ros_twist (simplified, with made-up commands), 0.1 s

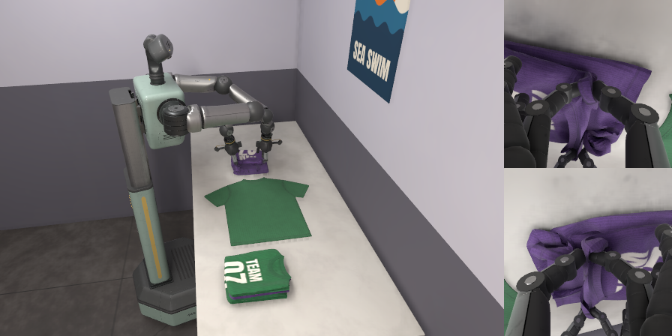R 431 59 849, 24 12 -96, 25 95 18, 0, tips 0 -11 143, 23 78 145, 0 7 145, -23 86 142. L 584 10 850, -1 18 -98, -25 -95 -17, 1, tips 0 12 144, 23 -77 145, 0 -7 145, -23 -78 145. Base. Camera -172 -1609 1939, 33 78 -54, 92 -40 -1

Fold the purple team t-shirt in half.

right_twist: {linear: {x: -0.004, y: -0.014, z: -0.004}, angular: {x: -0.04, y: -0.04, z: 0.00}}
right_gripper: {position: 0.000}
right_thumb: {thumb_x: 0.000, thumb_y: 0.000, thumb_z: 0.000}
right_index: {index_x: 0.000, index_y: 0.000, index_z: 0.000}
right_middle: {middle_x: 0.000, middle_y: 0.000, middle_z: 0.000}
right_ring: {ring_x: 0.000, ring_y: 0.000, ring_z: 0.000}
left_twist: {linear: {x: 0.000, y: -0.005, z: -0.010}, angular: {x: -0.04, y: 0.02, z: 0.00}}
left_gripper: {position: 0.000}
left_thumb: {thumb_x: 0.000, thumb_y: 0.000, thumb_z: 0.000}
left_index: {index_x: 0.000, index_y: 0.000, index_z: 0.000}
left_middle: {middle_x: 0.000, middle_y: 0.000, middle_z: 0.000}
left_ring: {ring_x: 0.000, ring_y: 0.000, ring_z: 0.000}
cmd_vel: {linear: {x: 0.000, y: 0.000}, angular: {z: 0.00}}
